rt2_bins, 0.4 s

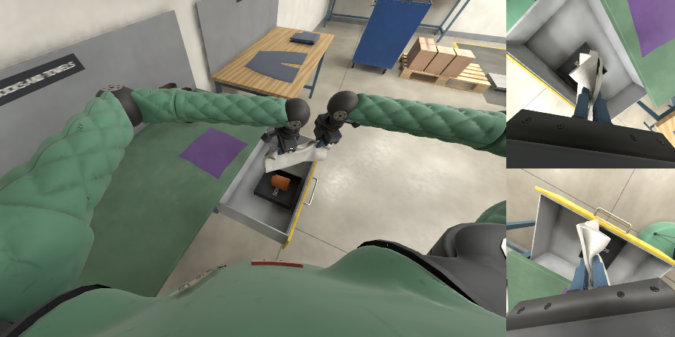R 589 -354 402, 19 -1 -98, -98 -8 -19, 9. L 573 -187 403, 20 3 -98, 98 6 20, 9. Base. Head -8 54. Camera 135 -16 917, 58 -8 -81, -14 -99 0

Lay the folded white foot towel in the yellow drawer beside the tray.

0 170 111 113 122 121 96 243 191 107 113 135 118 96 244 128 128 128 128 128
